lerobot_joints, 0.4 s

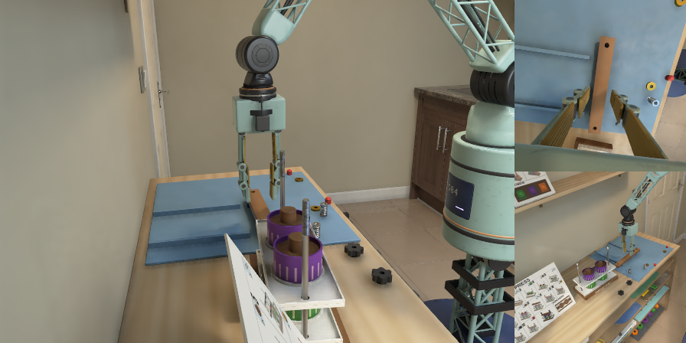R joints -8 40 105 0 35 98, 782 103 92, 0 0 -100, -100 0 0, 54. Torso joints 155. Camera 957 1107 486, -16 -93 -32, -98 17 -3
{"j1.pos": -7.8, "j2.pos": 40.1, "j3.pos": 105.0, "j4.pos": 0.0, "j5.pos": 34.7, "j6.pos": 97.8, "grip.pos": 31, "t1.pos": 155.0}

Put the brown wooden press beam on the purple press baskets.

{"j1.pos": -7.8, "j2.pos": 41.7, "j3.pos": 105.6, "j4.pos": 0.0, "j5.pos": 32.6, "j6.pos": 97.9, "grip.pos": 31, "t1.pos": 155.0}
